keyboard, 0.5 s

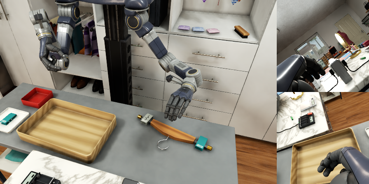R -343 459 803, 79 57 -23, -54 46 -70, 32, tips 15 23 124, 23 70 125, 6 70 125, -10 40 66, -22 39 59. L 124 572 581, -35 67 -65, 35 74 57, 61, tips 15 -9 124, 21 -85 126, 4 -85 125, -12 -86 122, -28 -88 109. Base. Camera 743, 0 61 79, 100 0 0

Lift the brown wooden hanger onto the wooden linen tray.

R> f1 i24 e17 l7 L> a6 f20 w20 i10 e6 l4
